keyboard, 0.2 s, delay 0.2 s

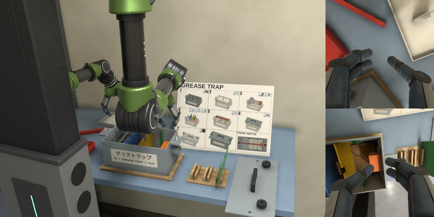R -16 636 1231, 15 98 9, 93 -11 -34, 22, tips 0 -20 146, 12 19 146, -12 19 147. L -279 698 1505, -14 99 2, 85 11 52, 28, tips 0 23 146, 12 -22 147, -12 -22 147. Base. Camera 831, -3 42 91, 100 6 0

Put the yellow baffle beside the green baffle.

R> a17 f22 w8 l1
